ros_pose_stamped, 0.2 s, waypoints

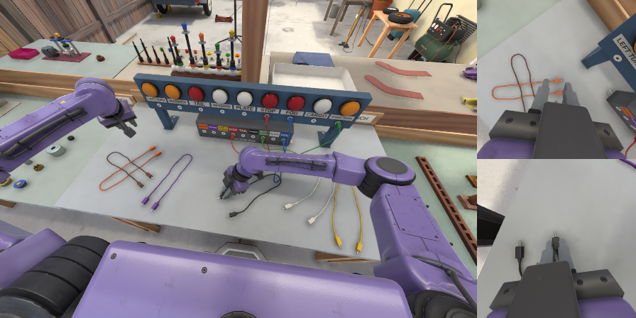R 349 90 24, -27 43 -86, 85 53 0, 12. L 516 485 191, 39 32 -87, 64 -77 0, 30. Base. Head 7 56. Camera 121 9 624, 55 7 -83, 12 -99 0
right_pose: {position: {x: 0.3492, y: 0.0900, z: 0.0241}, orientation: {x: -0.466, y: -0.844, z: -0.129, w: 0.232}}
right_gripper: {position: 0.0123}
left_pose: {position: {x: 0.5160, y: 0.4851, z: 0.1910}, orientation: {x: -0.908, y: -0.329, z: -0.244, w: 0.087}}
left_gripper: {position: 0.0298}
base: {forward: 0.0000, left: 0.0000, turn_left: 0.000}
head: {pan: 0.123, tilt: 0.979}

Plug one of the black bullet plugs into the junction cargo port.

right_pose: {position: {x: 0.3592, y: 0.0817, z: 0.0630}, orientation: {x: -0.599, y: -0.756, z: -0.165, w: 0.207}}
right_gripper: {position: 0.0003}
left_pose: {position: {x: 0.5160, y: 0.4844, z: 0.1917}, orientation: {x: -0.908, y: -0.329, z: -0.244, w: 0.087}}
base: {forward: 0.0002, left: 0.0000, turn_left: 0.000}
head: {pan: 0.123, tilt: 0.971}
